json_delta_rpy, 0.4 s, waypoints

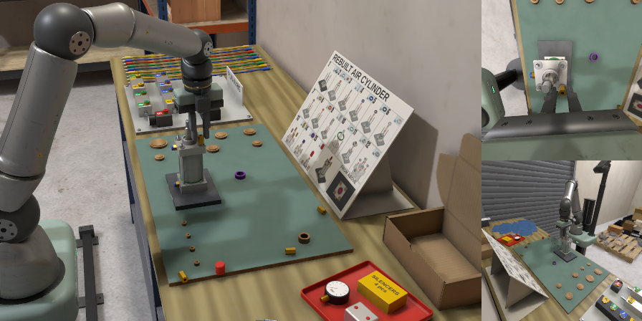R 470 222 1046, 0 0 -100, 99 10 0, 20. Base. Camera 244 -1004 1667, 23 84 -49, 96 -26 -1

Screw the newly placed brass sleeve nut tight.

{"arm": {"position": {"x": 1.1, "y": -1.0, "z": -0.1}, "rotation": {"roll": 0.0, "pitch": 0.0, "yaw": 49.0}}, "base": {"forward": 0.0, "left": 0.4, "turn_left": 0.0}}
